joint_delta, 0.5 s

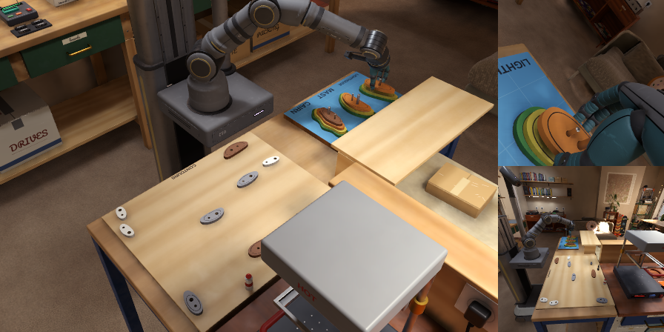R joints -35 39 2 73 39 56 -82, 421 398 60, 0 0 -100, -17 98 0, 35, tips 13 16 104, 18 63 105, 3 63 105. Torso joints 481. Base. Camera 1123 -736 916, -55 47 -69, 66 75 -2

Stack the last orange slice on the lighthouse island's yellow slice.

R502507504506503489491486t502516497i499489498m500495499 B500500500
